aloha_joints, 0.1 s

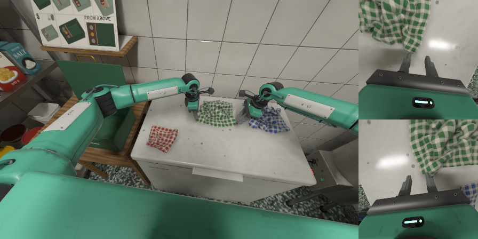R joints 80 48 -97 90 -84 66 -51, 626 -249 84, -1 28 -96, 100 0 -1, 36. L joints 70 18 -82 81 -102 76 -30, 630 -13 79, 0 -24 -97, -100 1 0, 36. Torso joints 719. Base. Head 9 52. Camera 131 10 653, 61 9 -79, 15 -99 0
[1.229, 0.316, -1.438, 1.413, -1.776, 1.324, -0.522, 0.33, 1.401, 0.843, -1.690, 1.573, -1.463, 1.146, -0.898, 0.33, 0.719, 0.000, 0.000, 0.000, 0.150, 0.901]

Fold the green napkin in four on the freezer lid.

[1.230, 0.307, -1.443, 1.400, -1.773, 1.331, -0.541, 0.33, 1.400, 0.835, -1.691, 1.559, -1.461, 1.156, -0.938, 0.33, 0.719, 0.000, 0.000, 0.000, 0.150, 0.901]
